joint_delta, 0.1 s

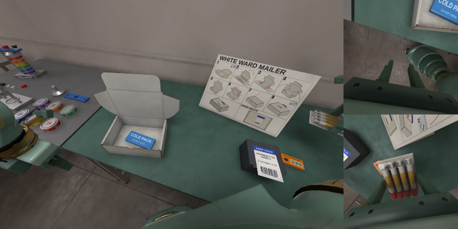R joints 103 113 -86 96 131 -123 -8, 229 -657 180, 0 -1 -100, 55 -84 1, 81. L joints 99 68 -90 135 127 -110 73, 350 266 151, 1 0 -100, -50 -87 0, 40. Torso joints 331. Base. Head -16 48. Camera 144 -22 506, 64 -18 -74, -27 -96 0

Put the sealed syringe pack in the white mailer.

R472503516617527518613494 L501500501499501500499500 B500500500 E501500
